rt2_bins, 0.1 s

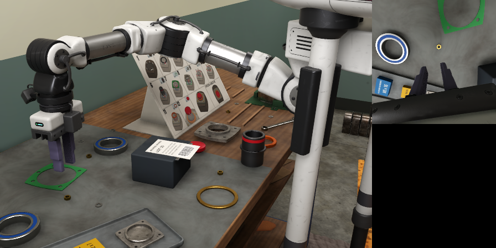R 443 540 959, -1 -1 -100, 51 -86 1, 29. Base. Camera -319 827 1360, 72 -58 -38, -63 -78 0

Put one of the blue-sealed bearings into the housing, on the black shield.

0 125 148 120 128 128 128 189 128 128 128
